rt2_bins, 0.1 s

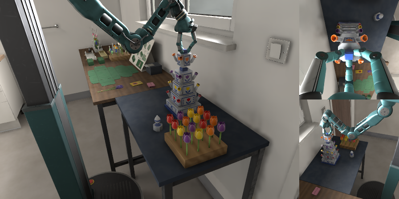R 576 75 354, 0 0 -100, -92 38 0, 20, tips 0 -20 152, 18 10 151, -13 7 151. Base. Camera 186 -881 608, 17 87 -46, 97 -23 -7

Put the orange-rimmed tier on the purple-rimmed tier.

0 128 129 124 127 127 129 246 128 128 128 128 128 128 128 128 128 128 128 128
